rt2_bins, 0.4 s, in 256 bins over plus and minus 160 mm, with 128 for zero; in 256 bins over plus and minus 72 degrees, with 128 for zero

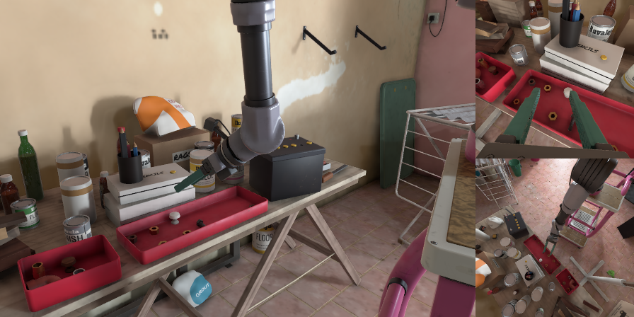R 859 -128 150, 77 12 -62, 9 -99 -8, 50. Camera 324 487 502, 50 -80 -34, -84 -54 0

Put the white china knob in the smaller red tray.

0 150 115 86 123 137 106 96
